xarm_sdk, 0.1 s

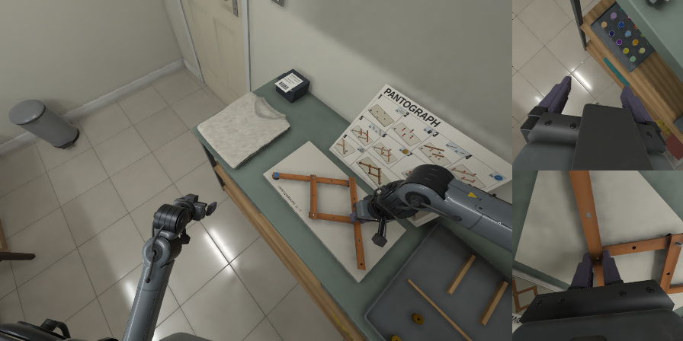R 428 -291 59, 0 0 -100, -12 99 0, 21. L 369 261 16, 47 2 -88, 1 -100 -2, 94. Base. Camera 220 14 719, 42 10 -90, 23 -97 0
right.set_servo_cartesian([428.5, -290.6, 59.0, 179.8, 0.0, -173.3])
right.set_gripper_position(193)
left.set_servo_cartesian([369.0, 260.5, 15.8, -178.8, -28.0, -0.2])
left.set_gripper_position(850)
base.move(0.0, 0.0, 0.0)

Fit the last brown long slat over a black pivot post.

right.set_servo_cartesian([428.5, -290.6, 51.0, 179.8, 0.0, -173.3])
right.set_gripper_position(0)
left.set_servo_cartesian([369.1, 260.3, 15.6, -178.8, -28.0, -0.2])
base.move(-0.1, -0.1, 0.0)
